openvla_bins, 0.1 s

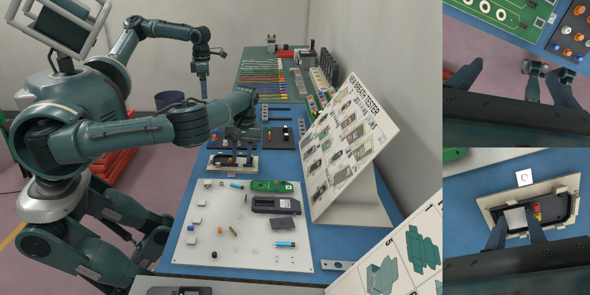R 66 33 1042, -3 87 50, -99 -9 9, 33. L -67 -225 1272, 5 87 49, 6 48 -87, 110. Base. Camera 567, -5 -87 -49

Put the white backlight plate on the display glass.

128 128 128 128 128 128 73 128 128 128 128 128 128 255 128 128 128
